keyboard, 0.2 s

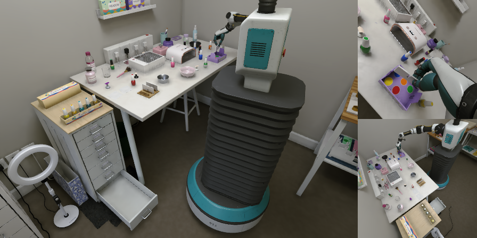R 319 596 1711, -1 100 6, -94 -3 34, 0, tips 15 40 125, 23 55 125, 7 54 126, -10 43 56, -22 42 51. Base. Camera 1456, 1 62 78, 100 -1 0

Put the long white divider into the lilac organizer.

> d1 f17 s1 e3
